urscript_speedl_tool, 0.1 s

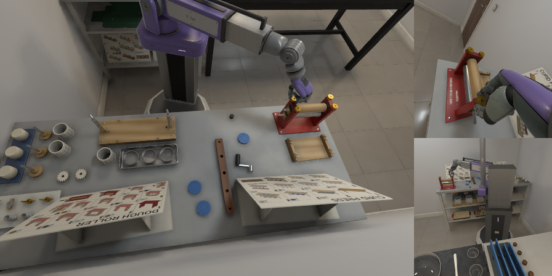R 435 669 530, -1 100 1, 85 2 -53, 16, tips 15 31 122, 23 61 122, 6 63 122, -8 30 72, -17 30 63. Base. Camera 1705, 6 90 43, 100 -7 0

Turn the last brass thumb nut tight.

speedl(in_tool([-0.007, 0.000, 0.000, 0.04, 0.02, 2.22]), a=5)
rq_move(252)
set_thumb([0.000, -0.028, 0.016])
set_index([0.000, 0.014, 0.005])
set_middle([0.001, 0.014, 0.010])
set_ring([0.001, -0.004, -0.012])
set_little([0.000, 0.000, 0.000])
set_base([0.000, 0.000, 0.00])
